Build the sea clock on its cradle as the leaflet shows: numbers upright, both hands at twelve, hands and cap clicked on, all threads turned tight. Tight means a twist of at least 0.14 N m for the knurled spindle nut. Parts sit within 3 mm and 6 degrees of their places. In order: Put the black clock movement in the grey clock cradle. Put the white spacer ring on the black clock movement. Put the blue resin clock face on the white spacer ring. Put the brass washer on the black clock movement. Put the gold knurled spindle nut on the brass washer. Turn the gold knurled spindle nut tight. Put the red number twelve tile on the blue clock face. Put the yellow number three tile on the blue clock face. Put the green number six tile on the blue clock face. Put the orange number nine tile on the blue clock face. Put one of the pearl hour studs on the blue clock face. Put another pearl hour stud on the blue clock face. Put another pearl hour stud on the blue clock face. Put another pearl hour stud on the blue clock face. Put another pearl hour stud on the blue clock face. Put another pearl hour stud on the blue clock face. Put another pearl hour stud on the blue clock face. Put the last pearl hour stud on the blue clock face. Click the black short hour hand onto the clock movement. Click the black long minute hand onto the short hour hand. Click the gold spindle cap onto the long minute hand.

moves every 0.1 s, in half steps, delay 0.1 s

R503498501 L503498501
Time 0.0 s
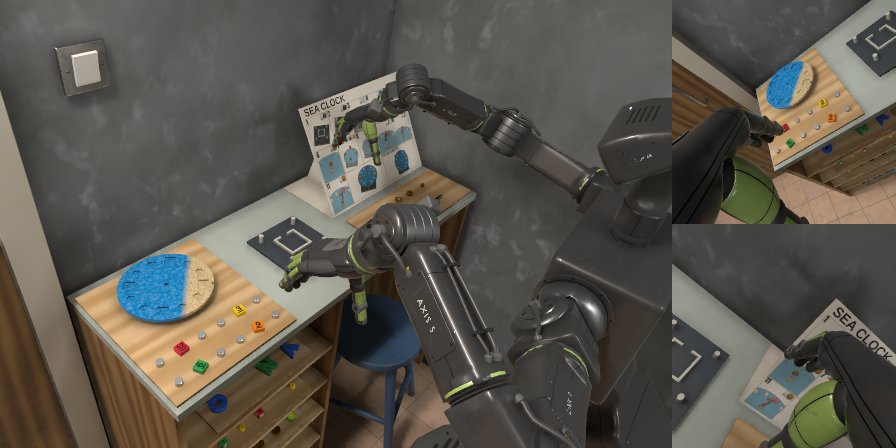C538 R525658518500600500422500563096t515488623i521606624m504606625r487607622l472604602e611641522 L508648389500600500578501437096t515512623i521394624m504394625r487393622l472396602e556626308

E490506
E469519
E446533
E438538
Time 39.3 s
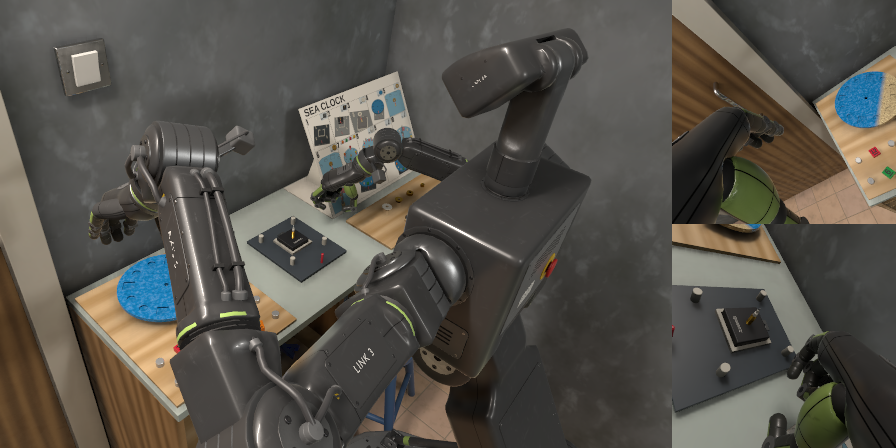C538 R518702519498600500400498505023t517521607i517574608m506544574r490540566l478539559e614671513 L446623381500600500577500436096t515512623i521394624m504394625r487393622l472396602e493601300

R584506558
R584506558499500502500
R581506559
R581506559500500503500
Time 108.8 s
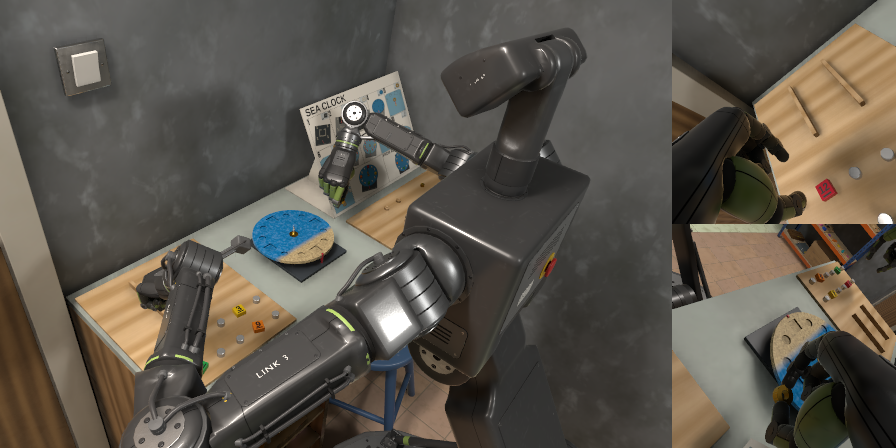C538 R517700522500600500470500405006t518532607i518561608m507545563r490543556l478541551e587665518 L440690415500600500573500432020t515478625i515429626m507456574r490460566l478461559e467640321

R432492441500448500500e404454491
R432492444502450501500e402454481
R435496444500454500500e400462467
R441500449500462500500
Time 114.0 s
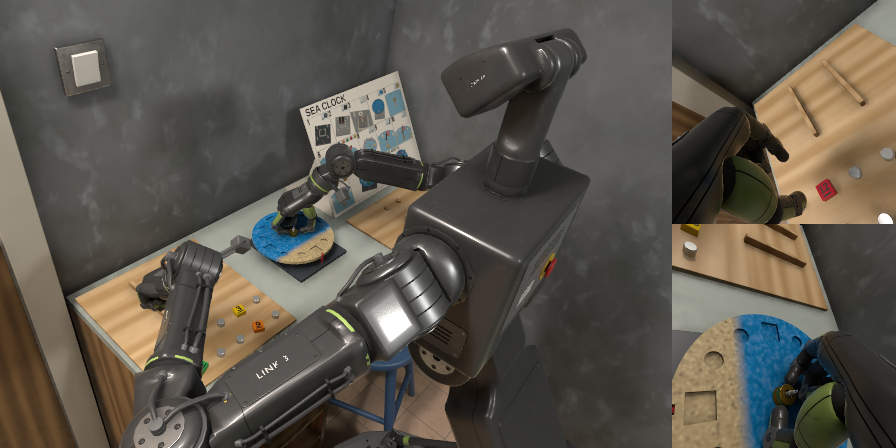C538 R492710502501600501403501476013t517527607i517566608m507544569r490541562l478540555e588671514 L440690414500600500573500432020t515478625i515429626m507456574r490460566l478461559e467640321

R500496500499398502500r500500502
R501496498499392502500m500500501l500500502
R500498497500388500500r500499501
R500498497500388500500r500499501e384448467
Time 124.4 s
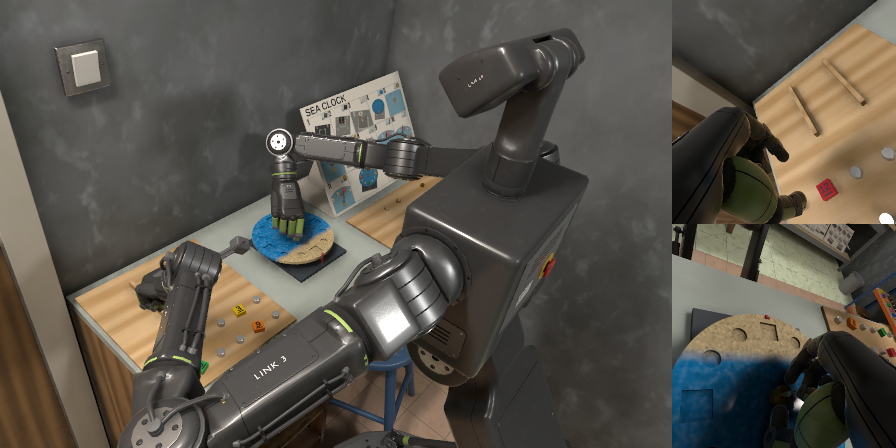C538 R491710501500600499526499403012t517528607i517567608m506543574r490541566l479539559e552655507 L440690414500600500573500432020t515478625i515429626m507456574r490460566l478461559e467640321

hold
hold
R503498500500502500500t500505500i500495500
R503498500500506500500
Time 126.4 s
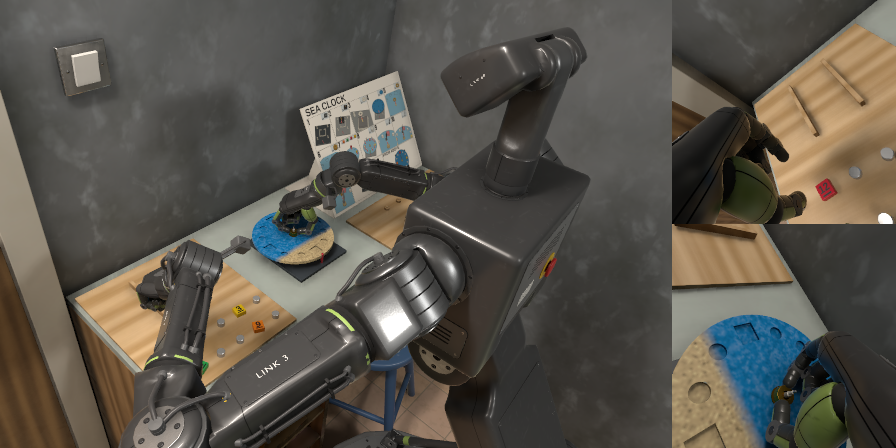C538 R492710502500600499403500524005t518532606i518562608m506544564r490541557l478541552e589677509 L440690414500600500573500432020t515478625i515429626m507456574r490460566l478461559e467640321

R503500500501610498500
R501500498501608498500
R501500498501576498500
R503498500501534498500
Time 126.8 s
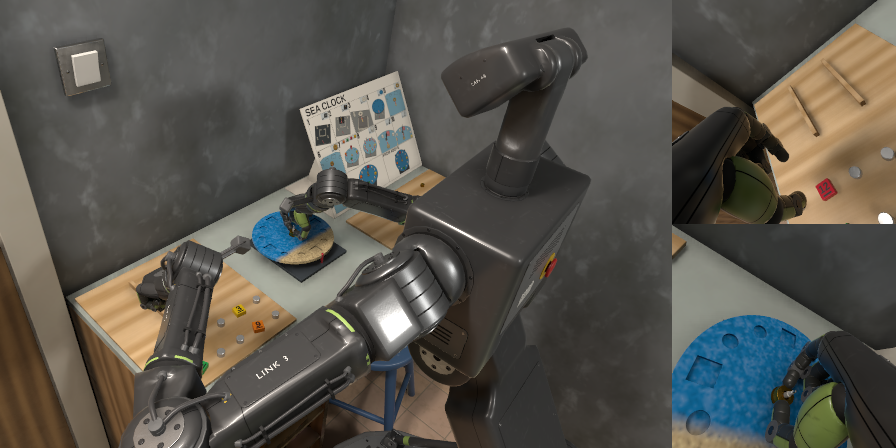C538 R492710502500600499450500587006t518532606i518562608m506544563r490542556l478542551e576686495 L440690414500600500573500432020t515478625i515429626m507456574r490460566l478461559e467640321

hold
hold
hold
hold
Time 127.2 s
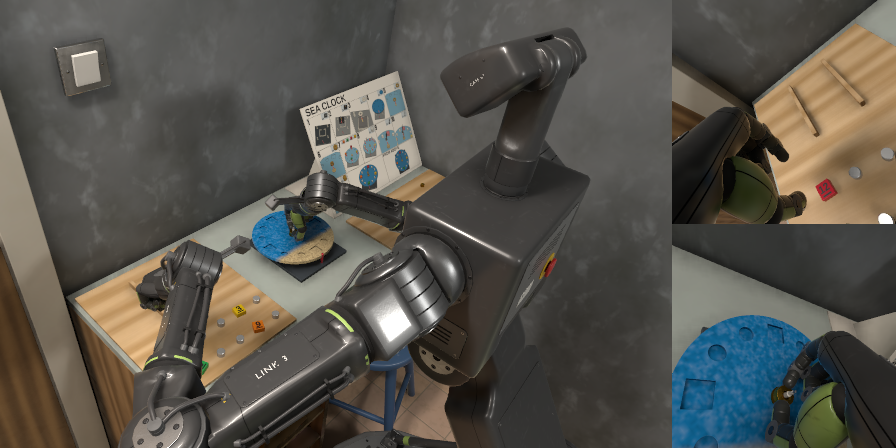C538 R492710502500600500463500593006t518532606i518562608m506544563r490542556l478542551e573687492 L440690414500600500573500432020t515478625i515429626m507456574r490460566l478461559e467640321

hold
R504500501
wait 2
R503500503500492500500t500503499i501495498r500501500
R503500503500478500500t500501500i500499500r500501500
R503500503500442500500t500498500i500502500r500499500
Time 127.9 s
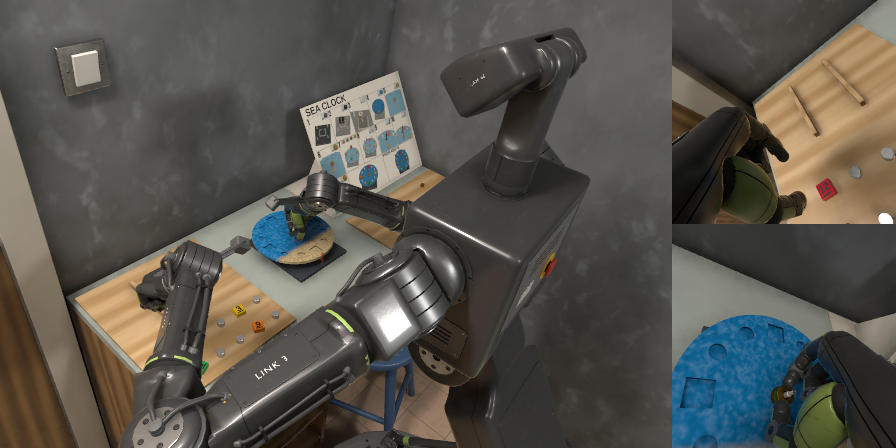C538 R492710502500600500463500593006t518532606i518562608m506544563r490542556l478542551e574686492 L440690414500600500573500432020t515478625i515429626m507456574r490460566l478461559e467640321

R503500503500408500500t500496501i500504500r500499500
R503500503499390502500e569464570
R503498500499386502500
R501496498500390503500t499499500m500499503r500499502l500499501
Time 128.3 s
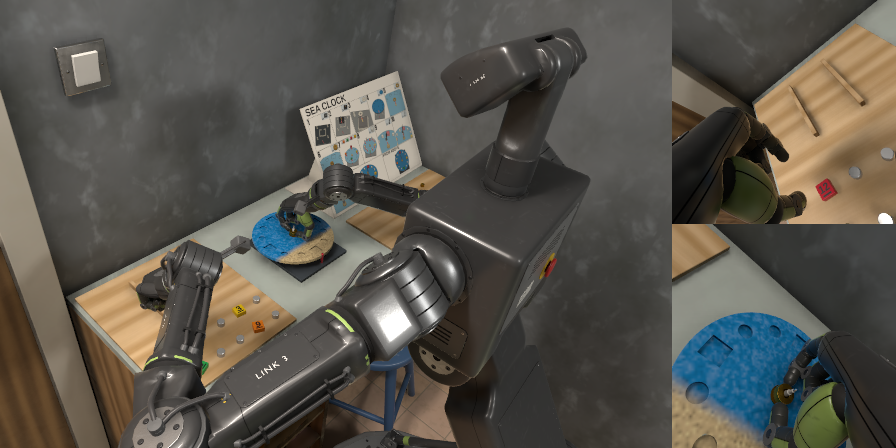C538 R492711502501600500422501563010t519529606i518565608m506544563r490542556l478542551e585682503 L440690414500600500573500432020t515478625i515429626m507456574r490460566l478461559e467640321

R500496500500394503500m500500506r500499506l501497503
R500494500497398503500m500499506
R500494500497400503500r500500503
R500496500499400502500r500500501l500500501
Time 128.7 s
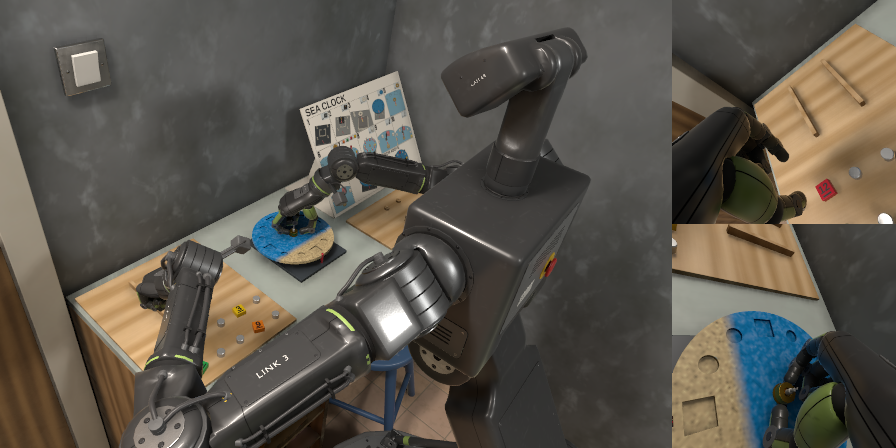C538 R492711502501600501402501478012t518528606i518566608m506544568r490540561l479539553e589672514 L440690414500600500573500432020t515478625i515429626m507456574r490460566l478461559e467640321

R498496499499400502500m500500501r500500501l500500501
R498496499499396502500l500500501
R501496498500390500500l500500501
R503496497500388500500e391450478
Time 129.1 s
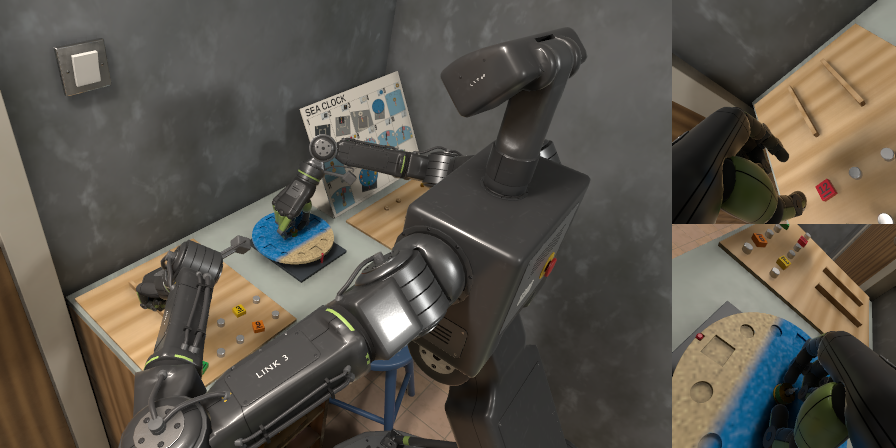C538 R492711502500600500444500417012t518528606i518566608m506543570r490540562l479539555e576665515 L440690414500600500573500432020t515478625i515429626m507456574r490460566l478461559e467640321

R501498498500388500500m500500501r500500501l500501502
R500496500500404500500m500500503r500500502l500501503
R501496498500446500500
Rm500500502r500500502
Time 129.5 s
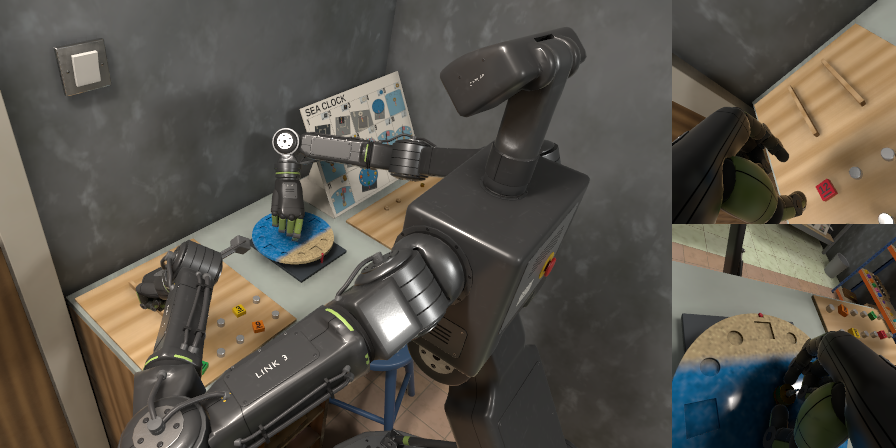C538 R491710502500600499520499402012t518528606i518566608m506543571r490540563l478539557e554655508 L440690414500600500573500432020t515478625i515429626m507456574r490460566l478461559e467640321

Rm500500501l500500501
Rm500500501
R503498500t500505500i500495500r500500501l501499501
R503498500501504498500
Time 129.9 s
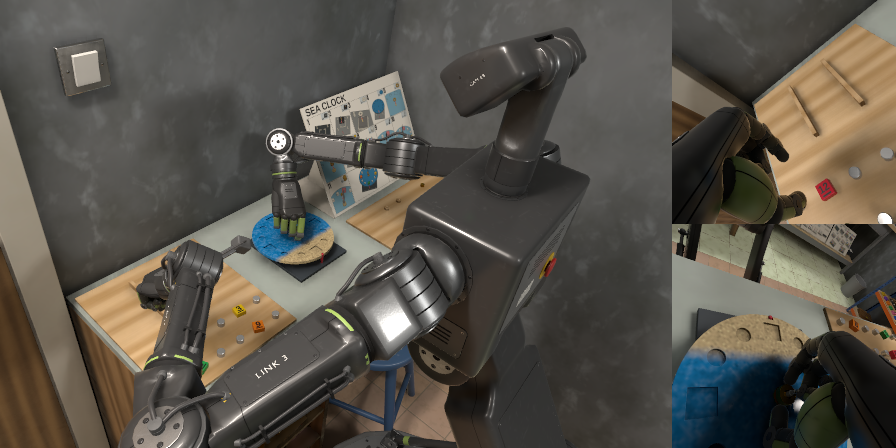C538 R492710502500600499527499404012t518528606i518566608m506543573r490540565l478540559e552654507 L440690414500600500573500432020t515478625i515429626m507456574r490460566l478461559e467640321

R503498500500508500500
R503498500502512501500t500499499i500499498
R504498501502516501500t500501498i501497497m500500498r500500497l500501498
R504498501500526500500t500503498i501495497m500500497l501500497
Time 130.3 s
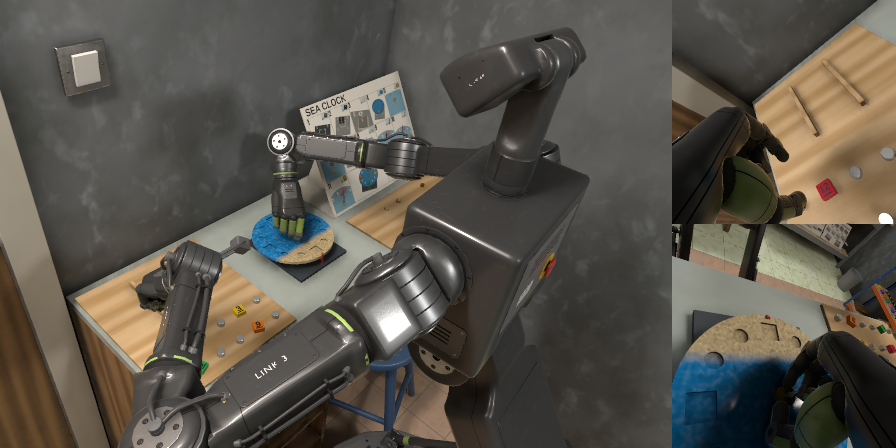C538 R491710502500600500522500402007t517531607i518563608m506543574r490540566l479539559e553655508 L440690414500600500573500432020t515478625i515429626m507456574r490460566l478461559e467640321

R502498501500546500500m500500497r500500497l501500497
R502498501499574502500t501503499m500500497r500500497l501500498e571526533
R503498503499598502500m500500497r500500497l500500498
R503498503499606502500t500505499i501493498m500500497r500500497l500500498
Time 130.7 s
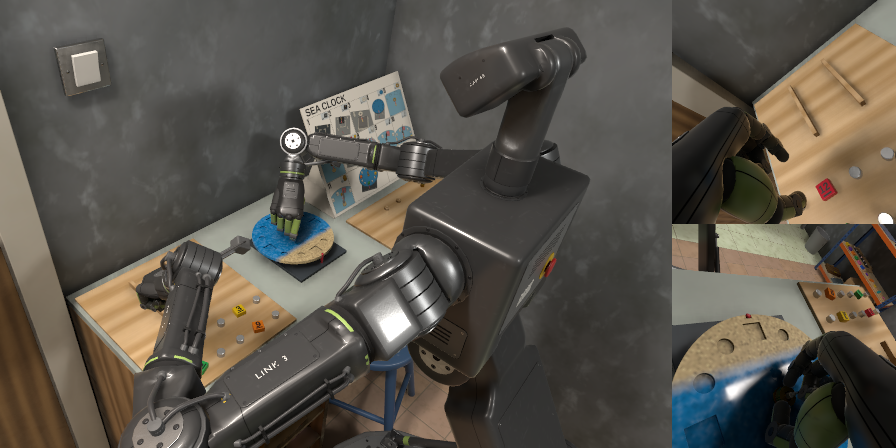C538 R492710502500600501487501401006t518532605i518563607m506543570r490540562l480539556e563659513 L440690414500600500573500432020t515478625i515429626m507456574r490460566l478461559e467640321

R503498503499608502500m500500497r500500497l500500498
R503498503499606502500t500505498i501493497m500500497l500501498e583530506
R503500503499602502500m500500497r500501497l500501498e564544485
R505500504500600500500m500500497
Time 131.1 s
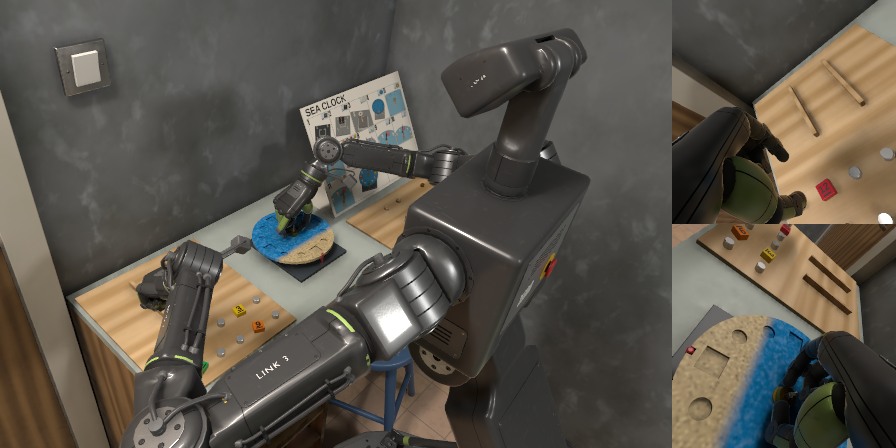C538 R492710502500600500420500440006t518532606i518562608m506543566r491540559l479539553e583666517 L440690414500600501573500432020t515478625i515429626m507456574r490460566l478461559e467640321

R505500504500600500500m500501498l500501499e529540474
R505500504500602500500r499501499l500501499
R506500502500606500500
R506500502500608500500
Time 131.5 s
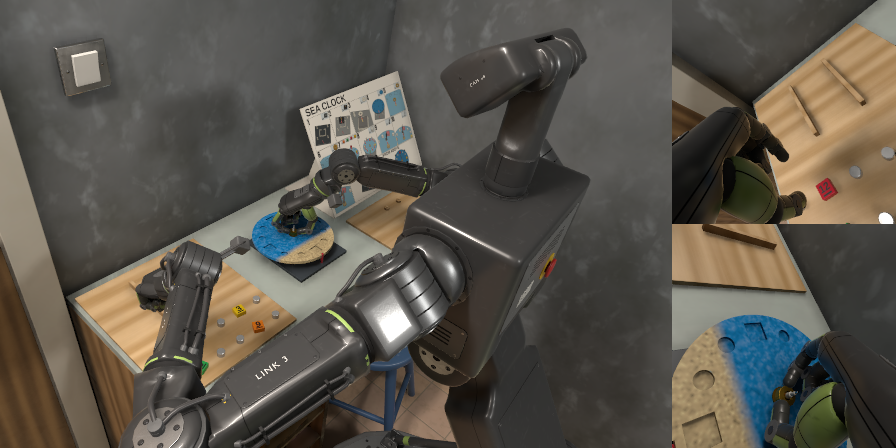C538 R492710502500600500401500510006t518532606i518563608m506544563r490541557l479541552e590675511 L440690414500600500573500432020t515478625i515429626m507456574r490460566l478461559e467640321

R504500501500608500500m500501499r500502499l500501499
R504500501500608500500
R504500501500602500500
R504500501501564498500
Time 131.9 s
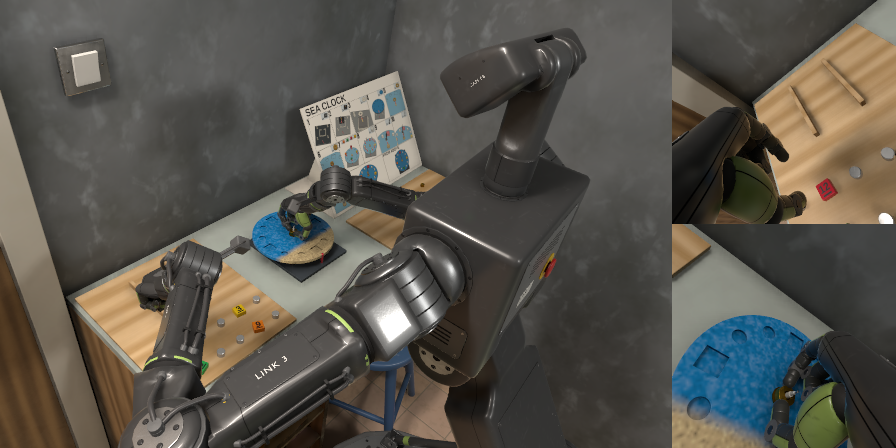C538 R492710502500600500439500579006t519532606i518562608m506545563r490543556l478542551e579685498 L440690414500600500573500432020t515478625i515429626m507456574r490460566l478461559e467640321

R506498502501522498500
hold
hold
R506498502500492500500t499504499i501495498
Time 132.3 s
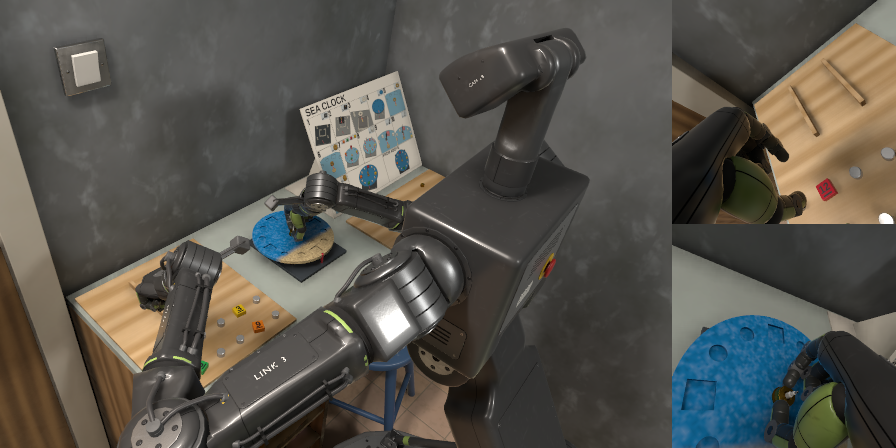C538 R492710502500600500464500593007t519532606i518562608m506545562r490543556l478542550e573686492 L440690414500600500573500432020t515478625i515429626m507456574r490460566l478461559e467640321

R506498502500478500500t499501499i500498499
R505500504500440500500t500499500i500501500e544486544
R503500503500404500500t500496500i500504500
R503498503500388500500i500504500
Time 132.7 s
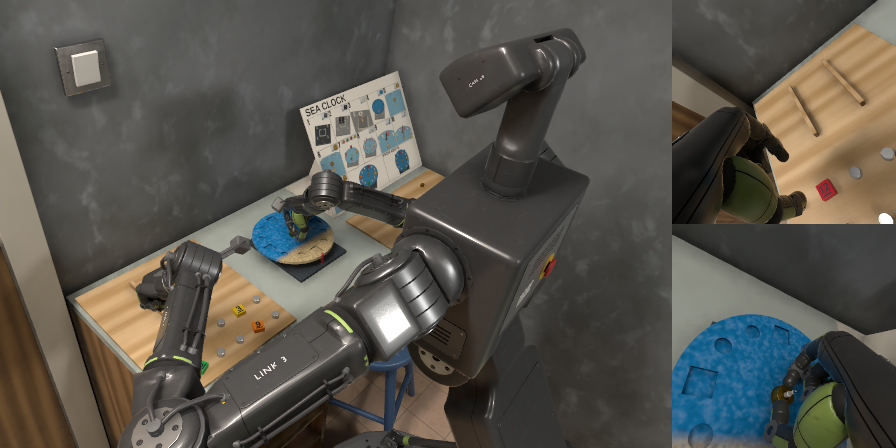C538 R492710502501600500445500584007t519532605i518562608m506545562r490543556l478542550e578685496 L440690414500600500573500432020t515478625i515429626m507456574r490460566l478461559e467640321

R500496500499384502500
R498494499497388503500m500500501r500499501l500500501
R498494499499392504500t499500500m500499505r500498504l500498504
R500494497499396504500m500498507r500499503l501497504
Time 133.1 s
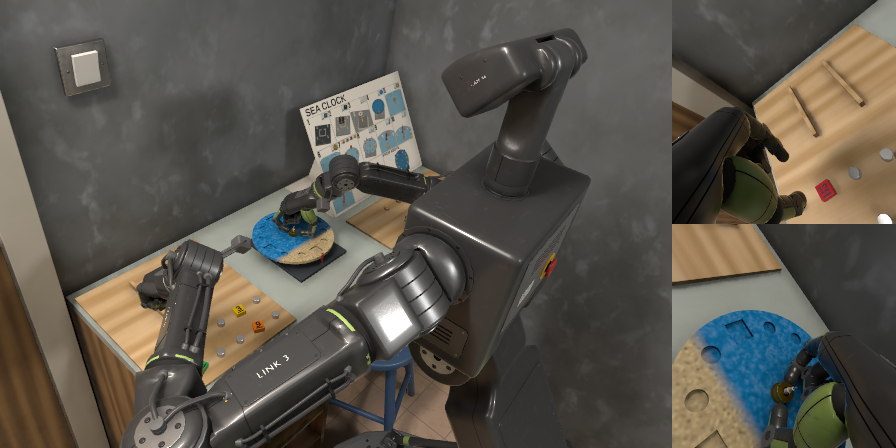C538 R492711503502600500401502517012t519528606i518566608m506545563r490543556l478542551e589677510 L440690415500600500573500432020t515478625i515429626m507456574r490460566l478461559e467640321

R500494500497398503500t499500501m500498507r500498506l501498505e475452531
R500494500497398503500m500500505l501499504
R500494500497398503500r500499504l500500503
R500496497499396502500
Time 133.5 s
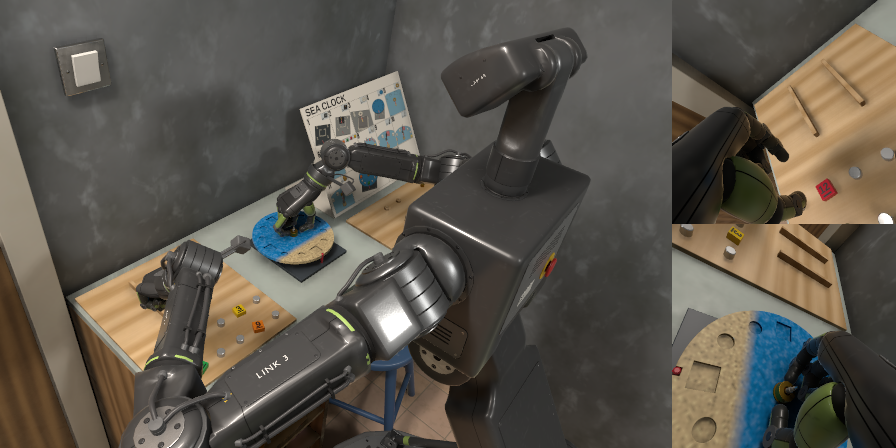C538 R492711503501600501417502444012t518528606i518566608m506543571r490540562l479539556e584667516 L440690414500600500573500432020t515478625i515429626m507456574r490460566l478461559e467640321

R498496499499392502500
R500496497499388502500
R500496497499386502500m500500501r500500501l501500501e385446463
R501496498502404501500m500500502r500500502
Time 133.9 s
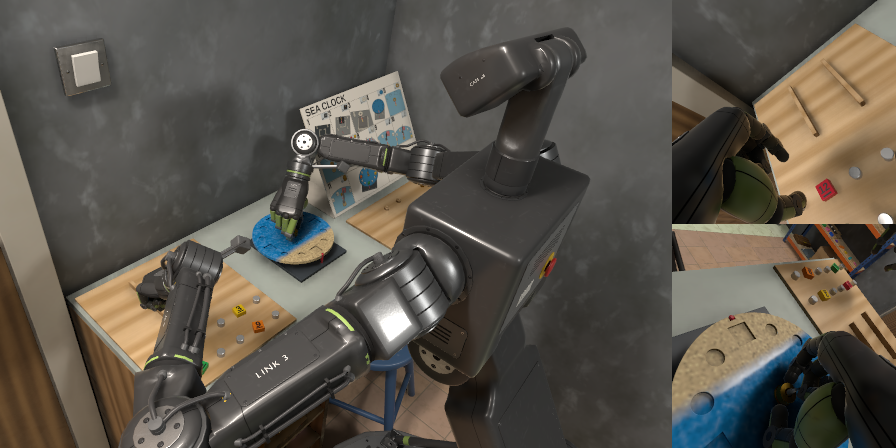C538 R492711502500600500483500401012t518528607i518566608m506544572r490540564l478539558e564660512 L440690414500600500573500432020t515478625i515429626m507456574r490460566l478461559e467640321

R503494500502448501500
Rl500500501
hold
hold
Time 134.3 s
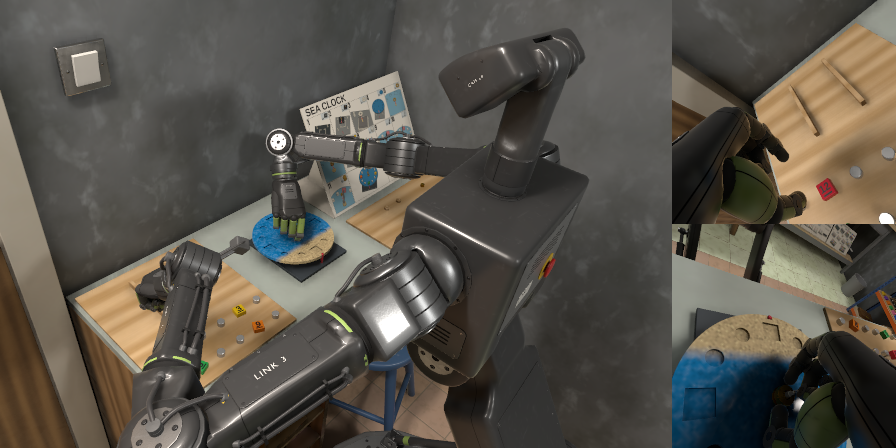C538 R491710502499600499527500404012t518528607i518566608m506544574r490540566l479539559e553654508 L440690414500600500573500432020t515478625i515429626m507456574r490460566l478461559e467640321

R502500501501504498500t500505500i500495500
R500500500501506498500
R503498500500510500500i500495500
R504498501499514502500t500499499i500499499
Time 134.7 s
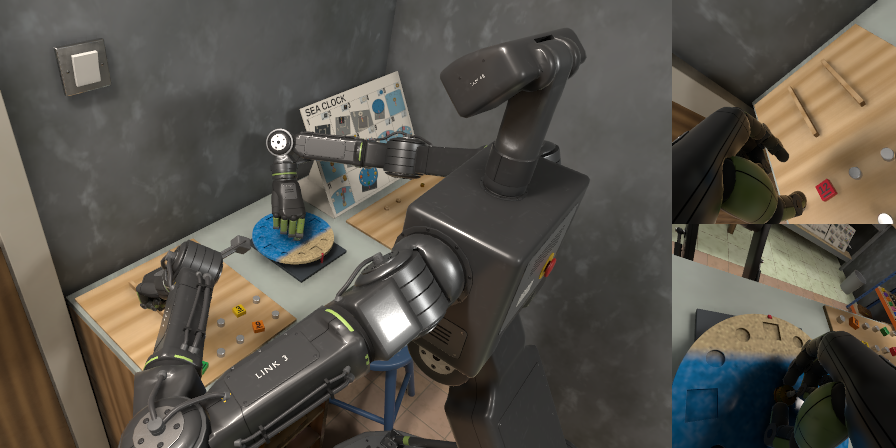C538 R491710502500600500525500403007t518531607i518563608m506544574r490540566l479539559e552654508 L440690414500600500573500432020t515478625i515429626m507456574r490460566l478461559e467640321

R504498501499524502500t500501498i501497498m500500498r500500498l500500498
R503498500500538500500t500503498i501496497m500500497r500500497l501500497
R502498501500566500500m500500497
R503498503500592500500t500503499i500495498m500500497r500500497l501501497e589530534
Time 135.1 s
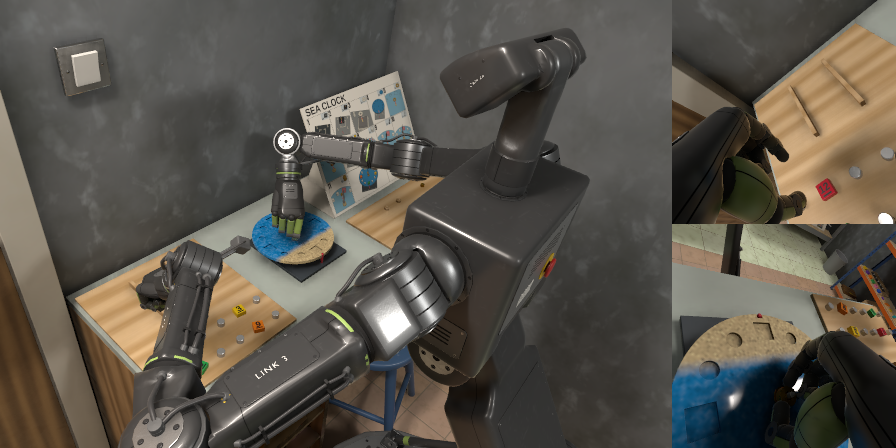C538 R492710502500600500506500400006t518532606i518563608m506544572r490540564l479539558e558657510 L440690414500600500573500432020t515478625i515429626m507456574r490460566l478461559e467640321

R505498504500604500500m500500497r500500497
R503498505499606502500t501505498i501494498m500500497l500500498
R502498504499606502500m500500497r500500497l500500498
R503498503499604502500i501493497m500500497l500500498e572544492
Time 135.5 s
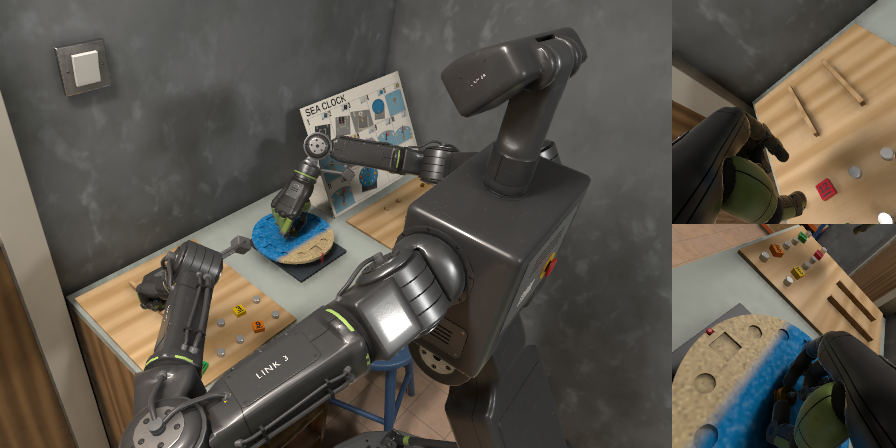C538 R492711502501600500438501421006t518533605i518563608m506544568r490540561l479540555e578663516 L440690414500600500573500432020t515478625i515429626m507456574r490460566l478461559e467640321

R503498503500602503500m500500497r500501497l500501498e551572459
R505498504500604500500m500500497l500501498e531572450
R505498504500606500500m500501498
R505500504500606500500m500501498r499501499l500501499
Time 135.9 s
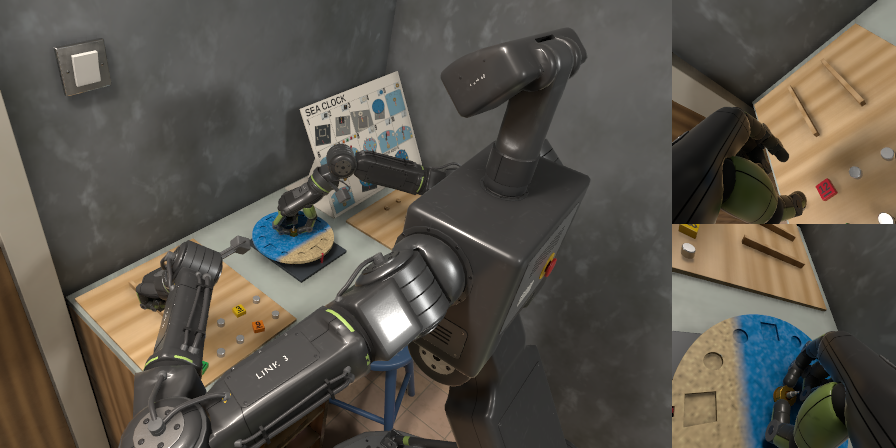C538 R492710502500600500401500487006t518533606i518563608m506544564r490541558l479541552e589676510 L440690414500600500573500432020t515478625i515429626m507456574r490460566l478461559e467640321

R505500504500608500500
R505500504500608500500
R506500502500608500500r500501499
R504498501501604498500
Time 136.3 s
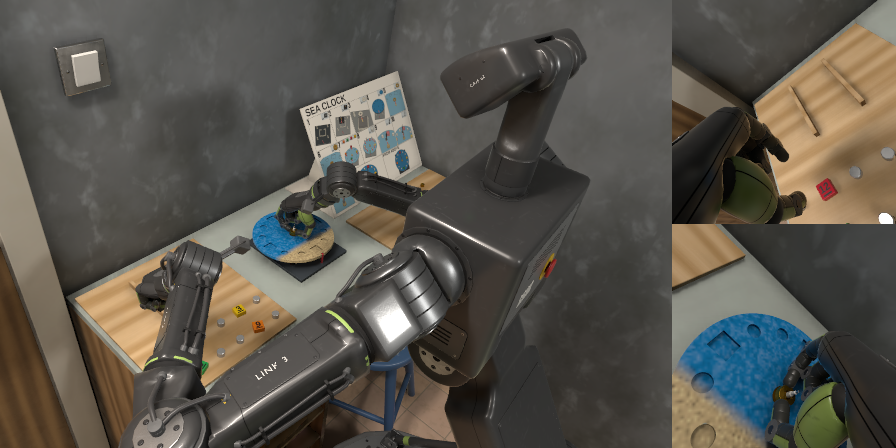C538 R492710502500600499422501562006t519533606i518562607m506545563r490542557l478542551e584685499 L440690414500600500573500432020t515478625i515429626m507456574r490460566l478461559e467640321

R504498501501572498500t499503499i501496498r500501499e445504463
Rt498501499i500498499m500500501r500501500
Rt499502499i501497499m500500502r500500501l500500501
R504498501500500500500t499503499
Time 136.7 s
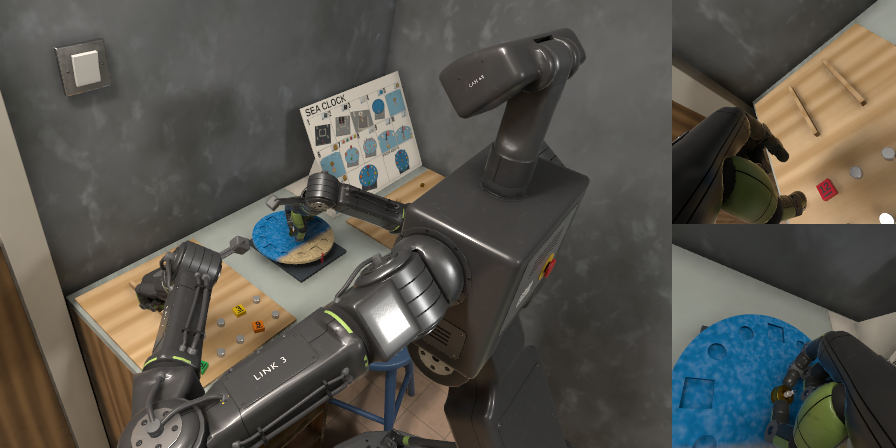C538 R492710502500600500463500593006t518532606i518562607m506545563r490543556l478542551e574688490 L440690414500600500573500432020t515478625i515429626m507456574r490460566l478461559e467640321

Ri500496499
R502498501t499504498i500495498m500500499l501500500
Ri501496498r500501499l500500499
R502498501500492500500t500502499i501498499m500500499r500500499
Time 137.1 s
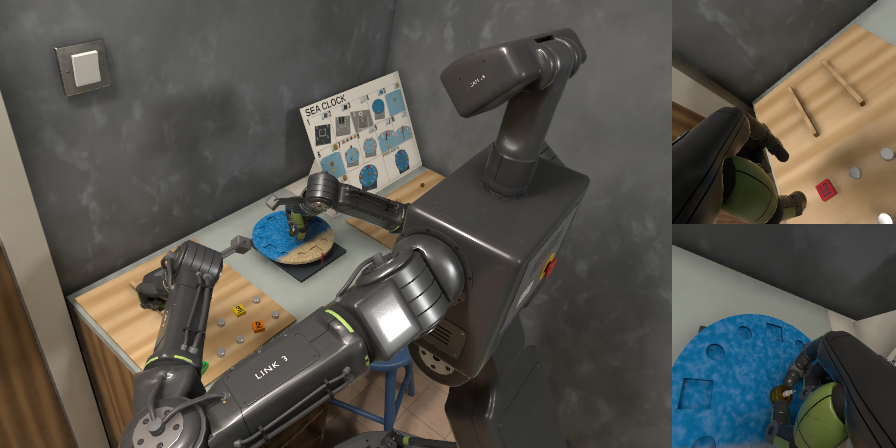C538 R492710502500600500464500593006t518532606i518561608m506545564r490542557l478542552e573688490 L440690414500600500573500432020t515478625i515429626m507456574r490460566l478461559e467640321

R502498501500482500500t500499500i500501500m500500501r500499500l499500500
R502500501500448500500t500497500i500503500r500500501l500500501
R502500501500412500500t500496501i500504500
R502498501500392503500e571468571
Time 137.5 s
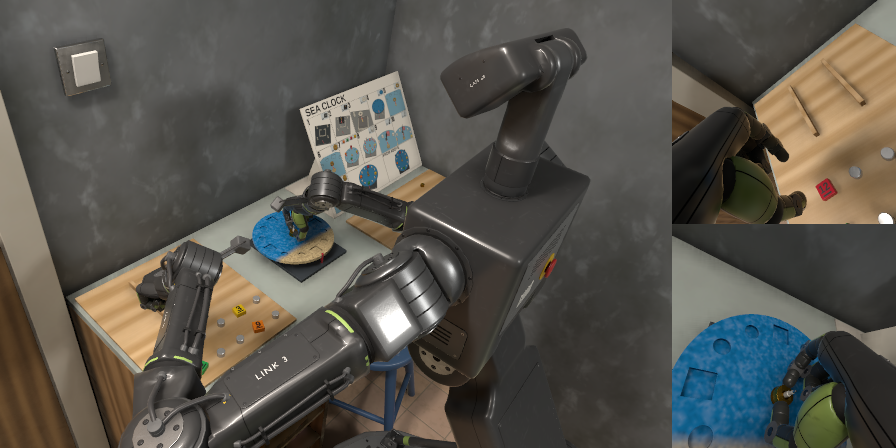C538 R492711502501600500448501585008t518531606i518563608m506545564r490542557l477542552e577687493 L440690414500600500573500432020t515478625i515429626m507456574r490460566l478461559e467640321

R501496498500386503500t500499500
R501496498499388502500i499501500m500499505r500500502l500500501
R500496500499392502500m500500506r500498506l501498505
R500494500497394503500t499500500m500500506l501499503
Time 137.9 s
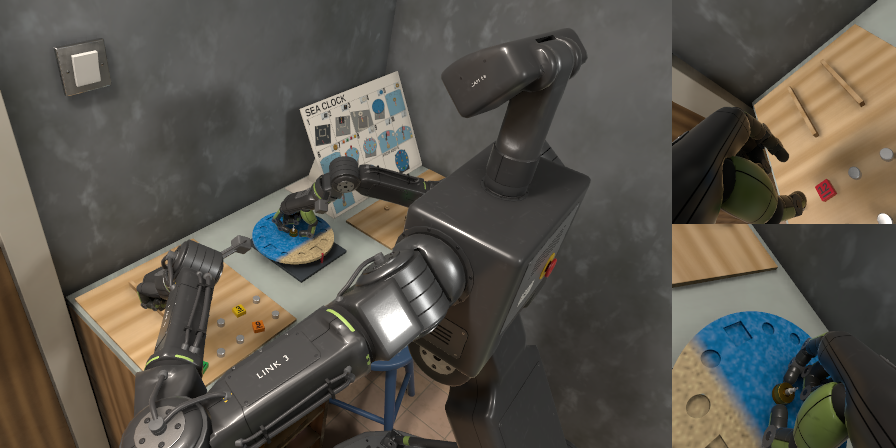C538 R492711502501600501405501530012t518528607i518566608m506545565r490543558l478542552e589679507 L441690415500600500573500432020t515478625i515429626m507456574r490460566l478461559e467640321

R500494500497396503500m500499505r500499504
R500496500499396502500m500499503r500500502l500500502
R500496500499394502500r500500502
R500496497499392502500m500500501
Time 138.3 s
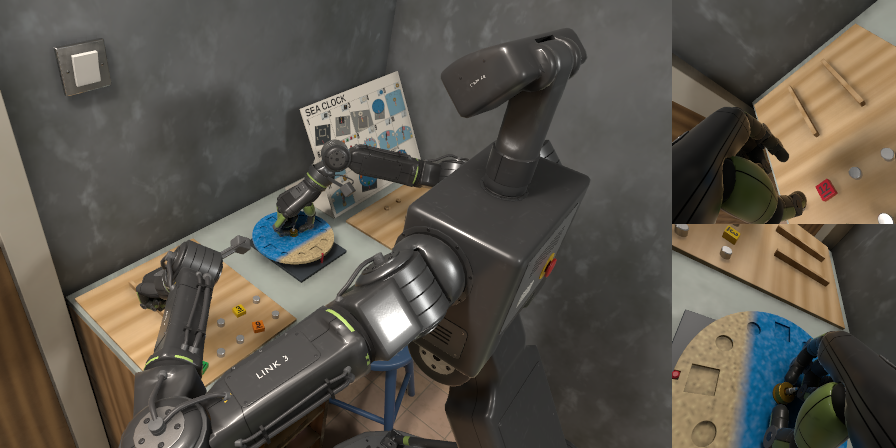C538 R492711502501600501416502446012t517528606i517566608m506543573r490541564l478540556e584669514 L440690414500600500573500432020t515478625i515429626m507456574r490460566l478461559e467640321

R500496497499388502500l500500501
R500496497499386502500e391448478
R501496498500386500500r500500501
R503496500500404500500l501499501
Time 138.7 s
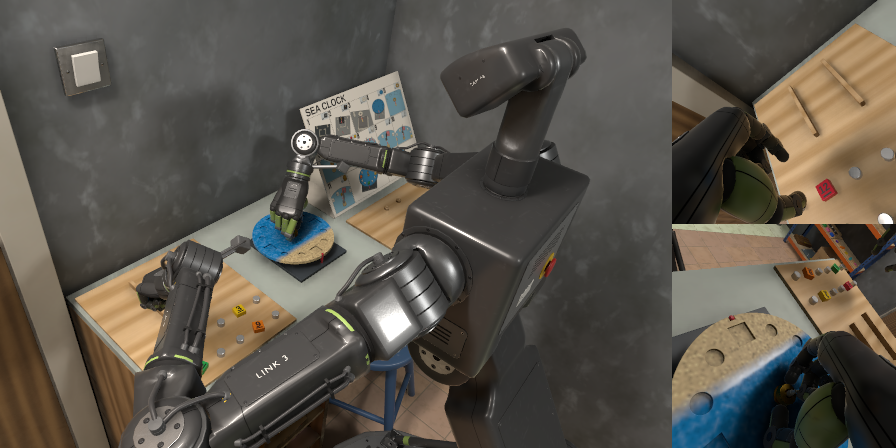C538 R492711502500600500483500401012t517528606i517567608m506543574r490541565l478540558e564661512 L440690414500600500573500432020t515478625i515429626m507456574r490460566l478461559e467640321

R503496500500448500500
hold
R504498501l500500501
Rm500500501
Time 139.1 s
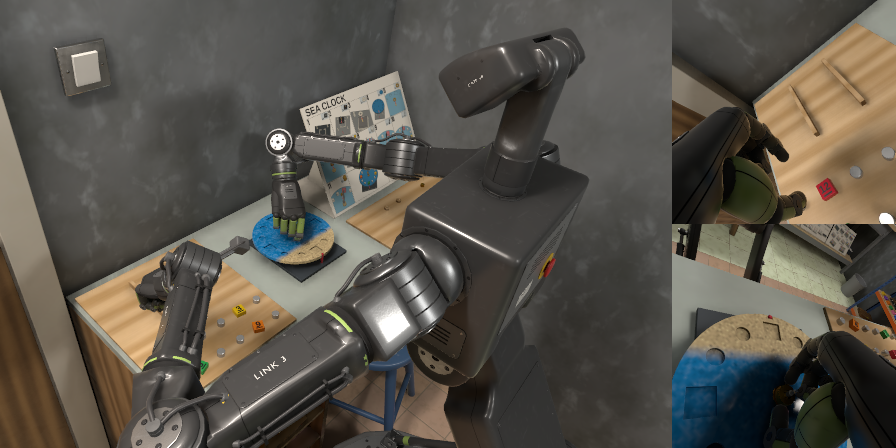C538 R491710502500600499527499404012t517528606i517567608m506543574r490541566l479539559e552655507 L440690414500600500573500432020t515478625i515429626m507456574r490460566l478461559e467640321

Rt500505500i500495500
R501498498500504500500
R503498500500508500500i500495500
R503498503500510500500t500499500i500499500
